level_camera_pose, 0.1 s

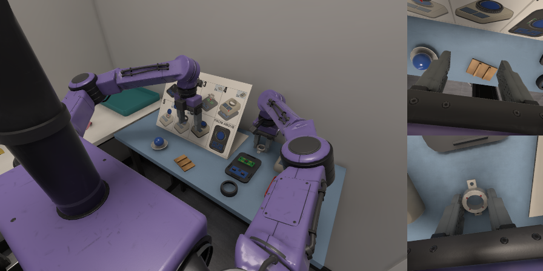R 233 533 609, 0 100 0, -79 0 61, 37. L -63 417 623, 0 100 0, 79 0 -61, 72. Base. Camera 1348, -1 61 79, 100 2 0
R558633402500600500421500561037 L484604406500600500579500439072 B500500500

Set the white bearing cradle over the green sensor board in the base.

R558631402500600500420500560033
